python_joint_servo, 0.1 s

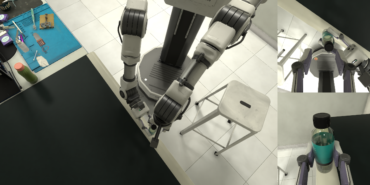R joints 86 -12 62 131 -62 18, 720 40 74, 57 80 -17, 81 -58 -1, 33. L joints 104 -18 36 4 -67 -165, 719 50 182, 0 0 -100, -2 -100 0, 48. Torso joints 708. Camera 915 14 904, -38 -11 -92, -37 93 4
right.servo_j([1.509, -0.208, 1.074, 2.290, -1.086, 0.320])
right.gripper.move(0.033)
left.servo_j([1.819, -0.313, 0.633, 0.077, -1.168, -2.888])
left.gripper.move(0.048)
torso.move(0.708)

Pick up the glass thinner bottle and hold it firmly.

right.servo_j([1.495, -0.226, 1.034, 2.294, -1.062, 0.336])
right.gripper.move(0.024)
left.servo_j([1.819, -0.313, 0.632, 0.077, -1.172, -2.949])
